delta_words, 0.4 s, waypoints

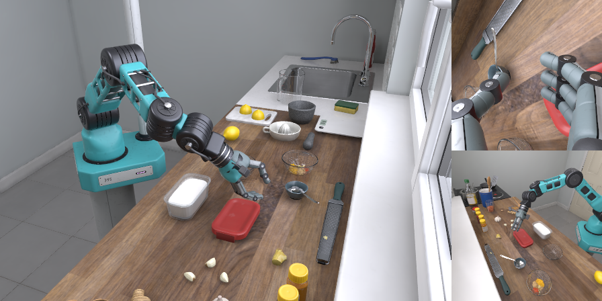R 83 549 822, 70 71 5, -60 63 -49, 30, tips 0 -24 122, 19 20 123, 0 20 123, -19 20 123. Camera 674, 0 47 88, 100 1 0

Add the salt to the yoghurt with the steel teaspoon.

R right 111 down 58 away 43 tipaway 11 ccw 4 tipright 21 close 2t500502500i500501500m500501500r500501500
